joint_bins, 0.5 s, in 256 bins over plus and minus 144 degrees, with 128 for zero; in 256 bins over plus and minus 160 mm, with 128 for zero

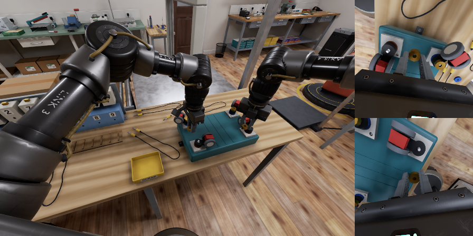R joints 108 21 -118 83 -71 19 -3, 596 -221 143, 0 0 -100, -44 -90 0, 24. L joints 107 -3 -117 78 -66 22 111, 558 18 126, 0 0 -100, 87 50 0, 26. Torso joints 703. Base. Camera 131 13 602, 70 11 -70, 16 -99 0

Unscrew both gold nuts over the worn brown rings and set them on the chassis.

121 129 131 127 128 122 155 0 124 128 126 126 130 125 127 0 128 128 128 128
